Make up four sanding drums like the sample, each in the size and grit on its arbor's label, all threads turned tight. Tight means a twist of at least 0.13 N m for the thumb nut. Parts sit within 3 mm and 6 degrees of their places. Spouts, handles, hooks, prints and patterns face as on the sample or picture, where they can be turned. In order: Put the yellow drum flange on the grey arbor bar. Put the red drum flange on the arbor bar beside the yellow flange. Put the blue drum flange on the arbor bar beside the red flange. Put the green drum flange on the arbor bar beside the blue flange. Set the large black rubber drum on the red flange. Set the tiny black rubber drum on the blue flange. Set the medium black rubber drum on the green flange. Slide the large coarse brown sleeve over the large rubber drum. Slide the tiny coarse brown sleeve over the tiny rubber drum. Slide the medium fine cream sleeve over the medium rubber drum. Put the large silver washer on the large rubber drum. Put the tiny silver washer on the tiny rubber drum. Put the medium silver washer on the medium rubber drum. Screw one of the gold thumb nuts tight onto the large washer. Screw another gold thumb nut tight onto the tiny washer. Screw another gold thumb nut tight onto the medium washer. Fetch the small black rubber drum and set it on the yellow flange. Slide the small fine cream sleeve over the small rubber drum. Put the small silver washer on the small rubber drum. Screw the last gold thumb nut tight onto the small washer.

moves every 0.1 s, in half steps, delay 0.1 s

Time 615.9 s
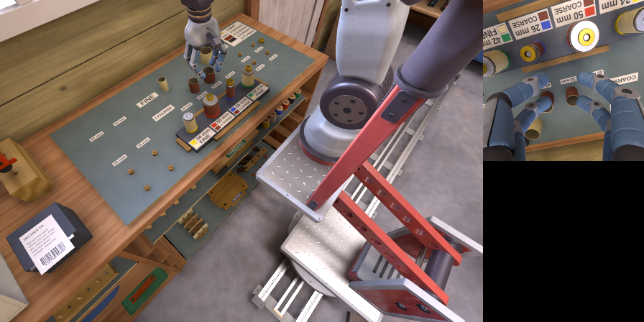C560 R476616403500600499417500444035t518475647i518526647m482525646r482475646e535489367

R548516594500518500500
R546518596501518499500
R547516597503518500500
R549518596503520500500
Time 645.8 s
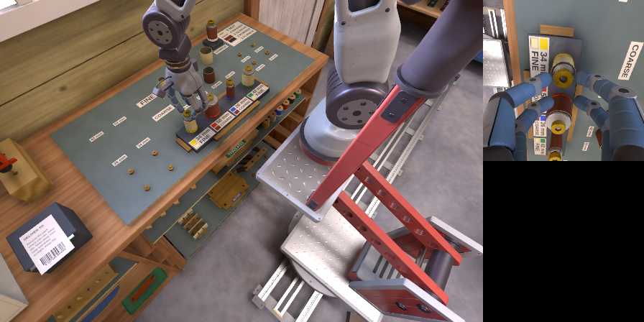C560 R464626369501600500412501547029t518478646i518522647m482522647r482478646e523492356

R482500500500384500500
R482500498499384499500
R483500493499384499500
R485502489500384500500
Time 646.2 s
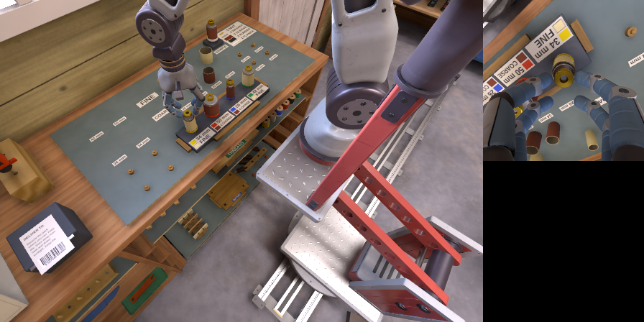C560 R460626369501600500410501455029t518478646i518522647m482522647r482478646e520494357

R488500487499384501500
R489500485500384500500
R494500484500384500500
R497500481500384500500
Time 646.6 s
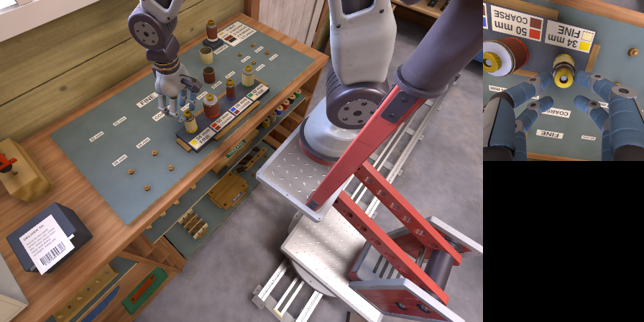C560 R457626366501600500464500407029t518478646i518522647m482522647r482478646e519494356

R502500482499384501500
R505500482500384500500
R509500483500384500500
R511500485499392499500
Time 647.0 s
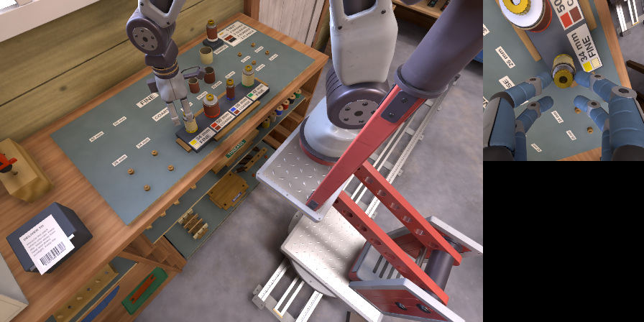C560 R458627363501600500547500411029t518478646i518522647m482522647r482478646e520494354

R507500493499432499500
R503500497500474500500
hold
hold
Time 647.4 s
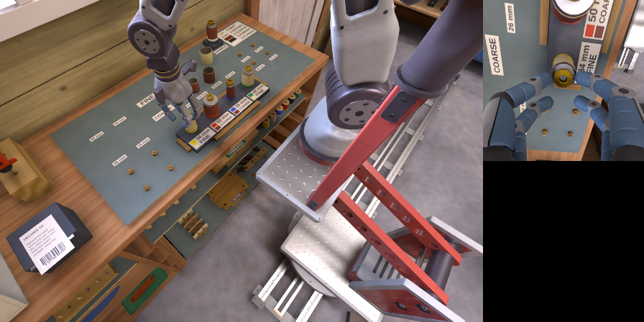C560 R459627361501600500584499446029t518478646i518522647m482522647r482478646e520493353

R499500501500506500500t500501500i500498500m500498500r500501500
R499500501500512500500t500505500i500494500m500495500r500505500
R499500501500514500500t500508500m500492500r500508500
R499500501500512500500t500505500i500495500m500495500r500510500
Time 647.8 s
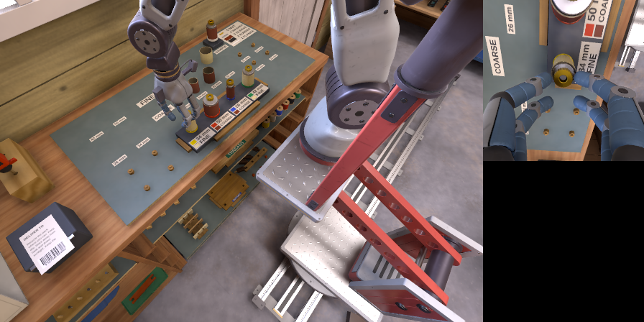C560 R459626361501600500582499443025t518479646i518521647m482520647r482479646e520493353

R499500501500512500500t500499500m500495500r500504500
R499500501500518500500t500501499i500498499m500498500
R495500507500548500500t500512495i500484493m500486494r500512494
R492500512500582500500t500523490i500470485m500473485r500527486
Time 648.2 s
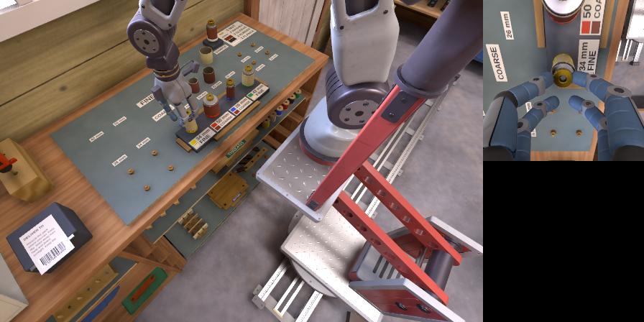C560 R459626361501600500576499435021t518481647i518518647m482514647r482486646e520493353

R492500515500598500500t500529485i500461477m500466478r500534478
R495500515500600500500m500473483r500527483
R498500515500600500500
R501500516500602500500t501527486
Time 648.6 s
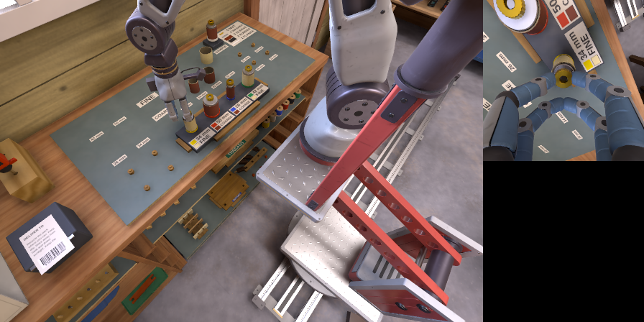C560 R457627364501600500521499402016t518485646i518516646m482505642r482495642e519494355

R503500516501602499500i500461477
R506498513501600499500
R509498513500600500500
R512500511500602500500
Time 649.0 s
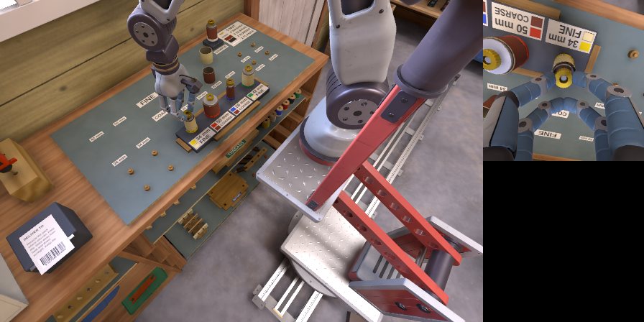C560 R458627367501600500449501414016t519485646i518516646m482505642r482495642e519494356

R514498509500602500500
R515498505501598499500
R513498502501582499500
R511498501500566500500
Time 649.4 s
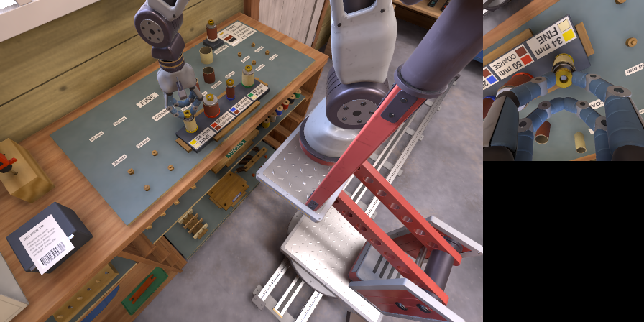C560 R460627369501600500405501470016t519485646i518517646m482505642r482495642e521493357

R510498499500558500500
R510498499500558500500
R509498498500558500500
R509498498500556500500
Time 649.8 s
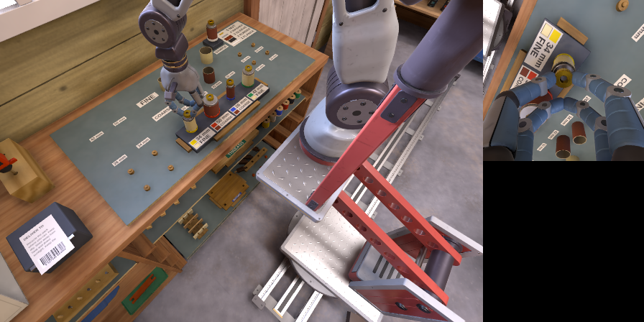C560 R463627369501600500401501516016t519485646i518517646m482505642r482495642e522493357

R507498496500556500500
R509498495500556500500
R507498493500556500500
R507498493500556500500
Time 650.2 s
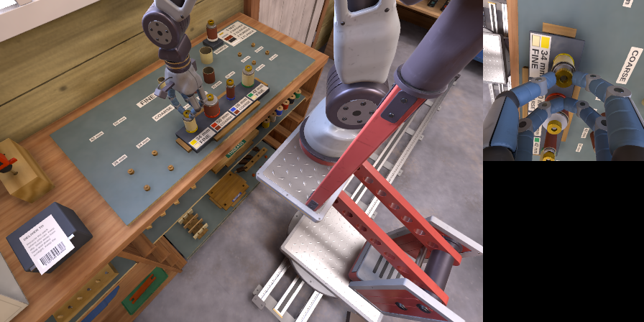C560 R464627368501600500416501555016t519485646i518517646m482505642r482495642e524492356

R506498495500548500500
R503498494500540500500
R503498494500536500500
R503498494500536500500
